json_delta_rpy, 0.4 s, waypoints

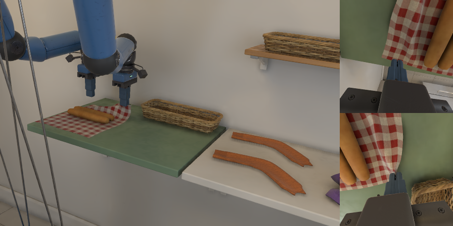R 550 -29 839, 7 0 -100, 100 1 7, 2. L 550 135 841, 7 0 -100, -100 -2 -7, 0. Base. Camera -545 -754 1234, 86 41 -31, 46 -88 10

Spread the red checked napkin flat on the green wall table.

{"right": {"position": {"x": 1.3, "y": 0.0, "z": -1.4}, "rotation": {"roll": -0.1, "pitch": 0.2, "yaw": 0.0}, "grip": 0.05}, "left": {"position": {"x": 1.3, "y": 0.2, "z": -1.5}, "rotation": {"roll": 0.0, "pitch": 0.2, "yaw": 0.0}, "grip": 0.05}, "base": {"forward": -0.2, "left": 0.0, "turn_left": 0.0}}
